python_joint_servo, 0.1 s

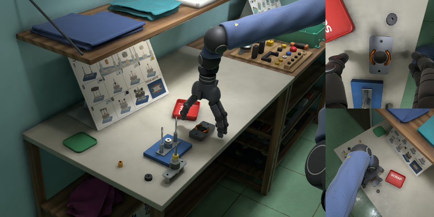R joints 28 130 -38 123 -66 26 -36, 356 -721 52, 1 0 -100, -79 61 -1, 149, tips 0 -86 177, 15 85 179, -15 85 179. Torso joints 371. Base. Camera 592 629 904, -5 -86 -50, -100 4 3
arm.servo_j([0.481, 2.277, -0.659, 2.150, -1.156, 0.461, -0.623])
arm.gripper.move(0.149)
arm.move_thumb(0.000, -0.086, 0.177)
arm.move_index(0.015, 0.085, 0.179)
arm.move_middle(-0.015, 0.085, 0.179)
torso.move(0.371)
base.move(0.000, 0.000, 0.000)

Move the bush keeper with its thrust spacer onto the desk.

arm.servo_j([0.471, 2.301, -0.612, 2.138, -1.177, 0.508, -0.627])
arm.gripper.move(0.131)
arm.move_thumb(0.000, -0.076, 0.176)
arm.move_index(0.015, 0.075, 0.178)
arm.move_middle(-0.015, 0.075, 0.178)
